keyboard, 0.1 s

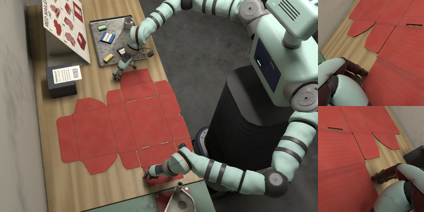R -76 1201 926, 7 99 8, -75 10 -65, 81, tips 13 -10 103, 18 90 104, 2 97 103. L 68 1204 441, 11 99 0, 99 -11 2, 62, tips 13 11 103, 12 -92 103, 5 -36 63. Base. Camera 1216, 5 85 53, 100 -6 0

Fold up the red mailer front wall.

R> d2 r1 w2 x4 middle 0 -2 1 L> d2 w1 x2 index 0 1 0
